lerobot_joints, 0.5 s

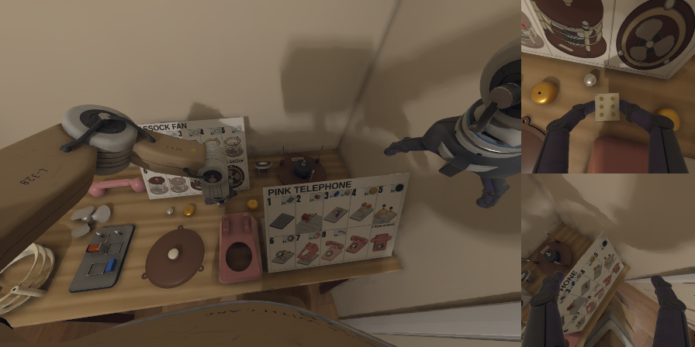R joints 155 17 -114 138 -77 28 -30, 323 -272 1220, 37 -37 -85, -71 -71 0, 126, tips 0 -74 146, 0 74 147. L joints 83 8 -123 82 -60 -26 -78, 456 188 859, 36 17 -92, 43 -90 0, 27, tips 0 21 144, 0 -22 145. Torso joints 598. Base. Camera 94 5 1463, 64 6 -77, 9 -100 0
{"right_j1.pos": 154.7, "right_j2.pos": 17.5, "right_j3.pos": -113.7, "right_j4.pos": 137.8, "right_j5.pos": -76.7, "right_j6.pos": 27.6, "right_j7.pos": -30.2, "right_grip.pos": 100, "right_thumb_x.pos": 0.0, "right_thumb_y.pos": -74.4, "right_thumb_z.pos": 146.1, "right_index_x.pos": 0.0, "right_index_y.pos": 73.8, "right_index_z.pos": 146.7, "left_j1.pos": 83.2, "left_j2.pos": 7.9, "left_j3.pos": -122.8, "left_j4.pos": 82.1, "left_j5.pos": -60.3, "left_j6.pos": -25.8, "left_j7.pos": -77.7, "left_grip.pos": 21, "left_thumb_x.pos": 0.0, "left_thumb_y.pos": 20.9, "left_thumb_z.pos": 144.4, "left_index_x.pos": 0.0, "left_index_y.pos": -22.2, "left_index_z.pos": 145.4, "t1.pos": 597.7, "forward.pos": 0.0, "left.pos": 0.0, "turn_left.pos": 0.0}

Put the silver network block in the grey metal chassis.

{"right_j1.pos": 154.7, "right_j2.pos": 17.4, "right_j3.pos": -113.7, "right_j4.pos": 137.8, "right_j5.pos": -76.7, "right_j6.pos": 27.6, "right_j7.pos": -30.2, "right_grip.pos": 100, "right_thumb_x.pos": 0.0, "right_thumb_y.pos": -74.4, "right_thumb_z.pos": 146.1, "right_index_x.pos": 0.0, "right_index_y.pos": 73.6, "right_index_z.pos": 146.8, "left_j1.pos": 84.1, "left_j2.pos": 25.1, "left_j3.pos": -120.5, "left_j4.pos": 101.1, "left_j5.pos": -74.3, "left_j6.pos": -29.4, "left_j7.pos": -46.5, "left_grip.pos": 9, "left_thumb_x.pos": 0.0, "left_thumb_y.pos": -14.2, "left_thumb_z.pos": 124.9, "left_index_x.pos": 0.0, "left_index_y.pos": 28.0, "left_index_z.pos": 111.5, "t1.pos": 597.7, "forward.pos": 0.0, "left.pos": 0.0, "turn_left.pos": 0.0}
